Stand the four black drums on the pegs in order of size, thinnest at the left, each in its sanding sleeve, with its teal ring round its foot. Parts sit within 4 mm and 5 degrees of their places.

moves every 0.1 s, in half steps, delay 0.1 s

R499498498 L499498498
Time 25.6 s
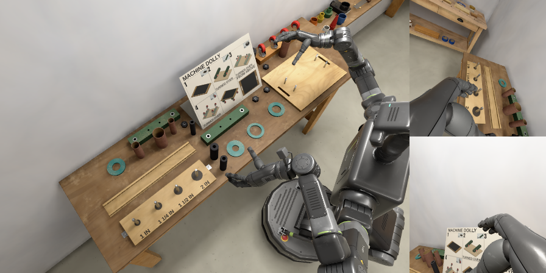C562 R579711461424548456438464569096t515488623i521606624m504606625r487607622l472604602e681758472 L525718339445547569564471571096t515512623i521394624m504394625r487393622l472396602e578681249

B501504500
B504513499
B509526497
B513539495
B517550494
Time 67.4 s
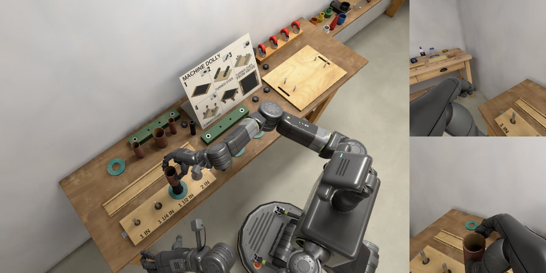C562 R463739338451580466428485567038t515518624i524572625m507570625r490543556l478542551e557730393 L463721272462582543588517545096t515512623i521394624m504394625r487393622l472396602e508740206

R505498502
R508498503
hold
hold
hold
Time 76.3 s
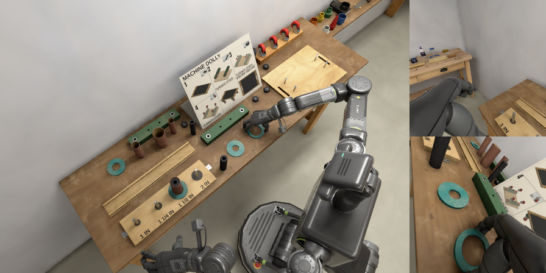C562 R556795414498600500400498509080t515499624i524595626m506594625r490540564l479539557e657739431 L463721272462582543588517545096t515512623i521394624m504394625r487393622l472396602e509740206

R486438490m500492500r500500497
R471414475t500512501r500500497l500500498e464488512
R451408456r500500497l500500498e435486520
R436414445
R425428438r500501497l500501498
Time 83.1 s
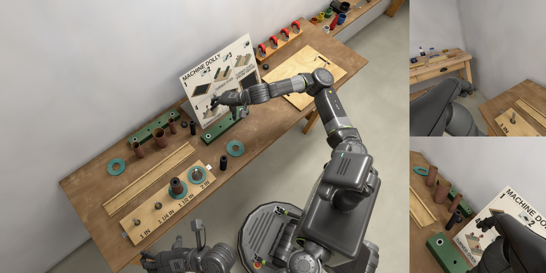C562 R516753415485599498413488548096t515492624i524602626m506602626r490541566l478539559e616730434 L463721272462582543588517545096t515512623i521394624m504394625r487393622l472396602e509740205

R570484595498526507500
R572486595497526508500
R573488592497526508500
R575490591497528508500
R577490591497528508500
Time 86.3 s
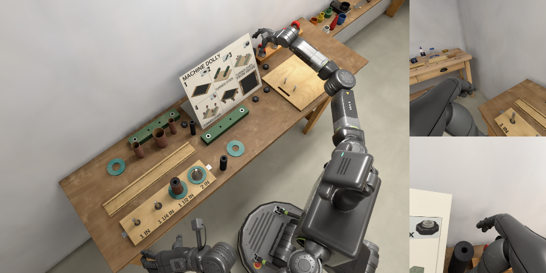C562 R561758519464593510483483597096t515492624i524602626m506602626r490541566l478539559e637734435 L463721273462582543588518545096t515512623i521394624m504394625r487393622l472396602e509740205

R496514501t500505500i500496500m500496500
R491532505t500511500i500490500m500490500
R486548508t500503501i499500500m500499500
R483550506t500506501i500498500m500497500r500500499l501500499
R481548505t500502500i500497500m500497500r500500501l501500500
R482542504t500500499i500497500
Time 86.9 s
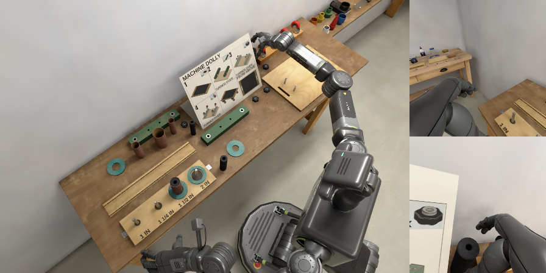C562 R559767521464593510483483597085t515498625i523598626m506597626r490541566l479539559e635736435 L463721273462582543588518545096t515512623i521394624m504394625r487393622l472396602e509740205

R485532501t500499499i500498499m500495500r500500501l500500501
R492522501t500501499i500498499
R497508499t500503500
Rt500503500i500499500m500498499r500500499
Rt500501500i500499500m500500499
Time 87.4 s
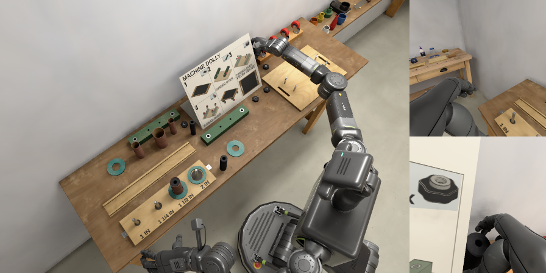C562 R555775522464593510483483597075t515502624i524592625m506591626r490541566l479539560e632739435 L463721273462582543588517545096t515512623i521394624m504394625r487393622l472396602e509740205

Rm500501500
hold
Rt500505500i500494500m500494500
Rt500510500i500489500m500488500r500500501
Rt500511500i500487500m500488500
Rt500511500i500488500m500488500
Rt500510500i500490500m500490500
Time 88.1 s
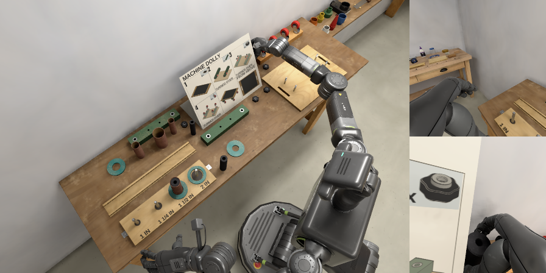C562 R555775521464593510484483597055t515511625i523581625m506581625r490540566l479539560e632739435 L463721273462582543588518545096t515512623i521394624m504394625r487393622l472396602e509740205

Rt500509500i500501500m500495500
Rt500503500i500499500m500500499r500500499l500500499
Rt501508498i499496499m500497498r500500497l500500497
Rt501512498i499492499m500493498
Rr500500497
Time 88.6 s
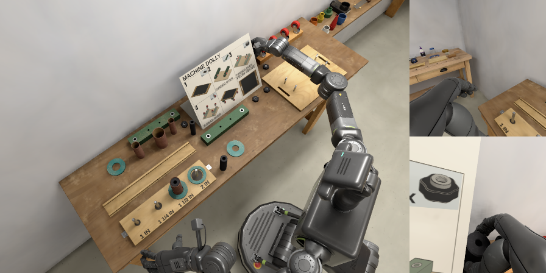C562 R556775521464593510484483597047t515516625i524577625m506577625r490540565l479539559e632739435 L463721273462582543588518545096t515512623i521394624m504394625r487393622l472396602e509740205

R501484497t500514498i499491499m500491499r500500497l501501498
R501460497l501501498
R507428497r500500497l501501498
R516396492503498501500t501515498i500493499m500493498r500500497l500500498
R525380486502496499500
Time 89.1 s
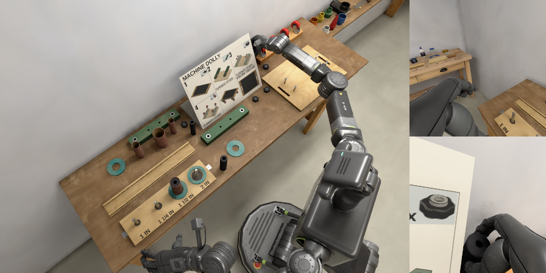C562 R556769522464593510484483597044t515516624i523575625m506575626r490540561l479540555e632737436 L463721273462582543588518545096t515512623i521394624m504394625r487393622l472396602e509740206

R530374478500492500500r500501497l500500498
R532378471500490500500
R533384464500490500500l500501498
R534386453500490500500r499501499
R531392441500490500500
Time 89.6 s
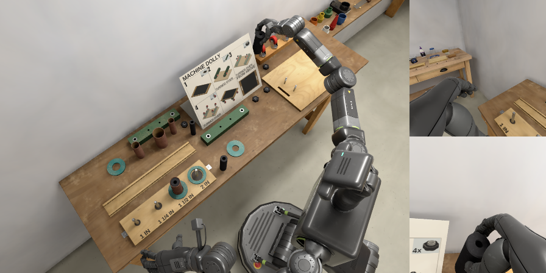C562 R563740516463593509478482596044t515516624i524575625m506575625r491541557l479541552e637729435 L463721273462582543588518545096t515512623i521394624m504394625r487393622l472396602e509740205

R526400428500488500500
R521412415499488498500i499493499r500501499l500501499
R512426401499488498500
R503442390499488498500
R494460383500486500500
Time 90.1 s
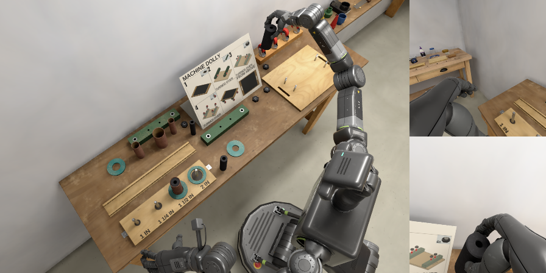C562 R569718498463593505469482593044t515515624i524575625m506575625r490542556l478542551e644724433 L463721273462582543588518545096t515512623i521394624m504394625r487393622l472396602e509740206

R486476379498486501500
R477488378498486501500
R471498378497486499500
R466508380499486498500e509498496
R462516382499484498500
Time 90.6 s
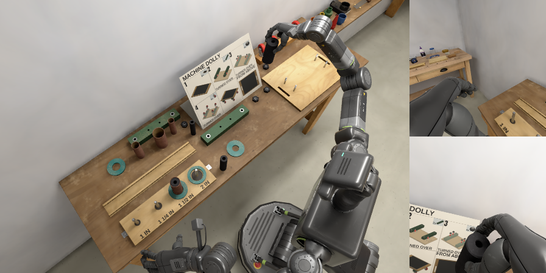C562 R565713469463593501459482589044t515515624i524575625m506575625r490543556l478542551e650725432 L463721273462582543588518545096t515512623i521394624m504394625r487393622l472396602e509740206

R458520383497484499500
R455522387497484499500
R452524390498486501500
R450526391500486500500
R446528392499486498500e460486507
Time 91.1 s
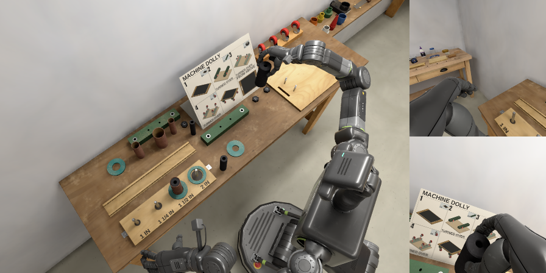C562 R555718441464593497448483583044t515515624i524574625m506575625r490543556l478542551e648725433 L463721273462582543588518545096t515512623i521394624m504394625r487393622l472396602e509740205

R445528395499484498500
R442528398498484501500
R440530399498486501500
R437530400500486500500
R435530401499486498500
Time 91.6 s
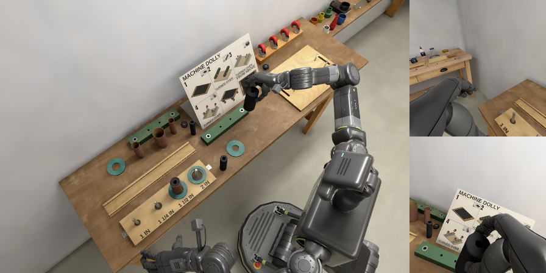C562 R541726415465593492438483576044t515515624i524574625m506575625r490543556l478542551e635722434 L463721272462582543588517545096t515512623i521394624m504394625r487393622l472396602e509740206

R432528406500486500500
R429530407500488500500t502515498e404484483
R426530411500488500500
R424528413500488500500
R423528414498488501500
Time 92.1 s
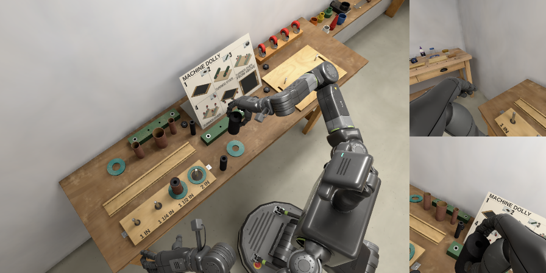C562 R523734391467594489430484569044t515515625i524574625m506575625r490543556l478542551e611718432 L463721272462582543588517545096t515512623i521394624m504394625r487393622l472396602e509740206

R419528417498488501500
R416528420500488500500
R415530423500490500500
R414530426500492500500
R414530430501492502500
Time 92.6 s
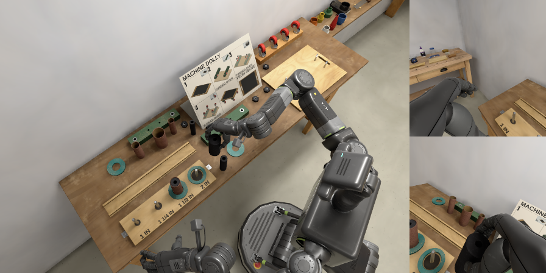C562 R502742370469594485423485562044t516515625i524575625m506575625r490543556l478542551e586719422 L462721272462582543588517545096t515512623i521394624m504394625r487393622l472396602e509740205

R422528440501492502500
R437526453499494503500
R461516470499496503500
R485504489
hold
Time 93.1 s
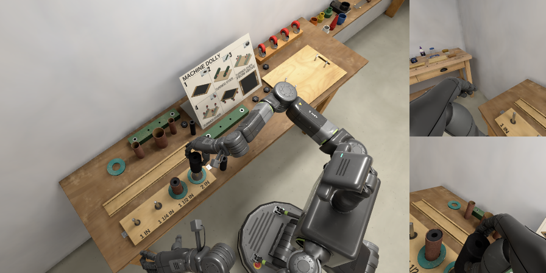C562 R484750356470594483419484557044t516515625i524574625m506575625r490543556l478542551e570722410 L462721272462582543588517545096t515512623i521394624m504394625r487393622l472396602e509740206

R503496503
hold
R503498501
R506504500499500498500
R510512498501500497500
